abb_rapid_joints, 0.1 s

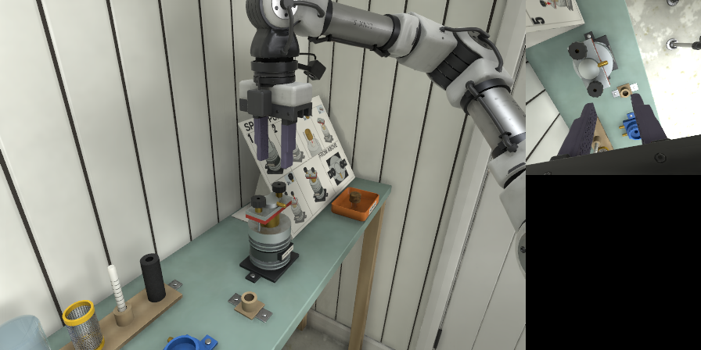R joints 45 120 -68 105 -55 100 154, 627 126 261, 0 0 -100, -100 -9 0, 43. Torso joints 526. Camera 276 469 445, 68 -61 -41, -67 -74 -2
MoveAbsJ [45.1,120.4,-67.8,105.4,-54.6,100.5,154.3], vmax, fine, tool0;
g_MoveTo 42.5;
Set_torso [525.8];

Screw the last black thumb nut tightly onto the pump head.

Stop;
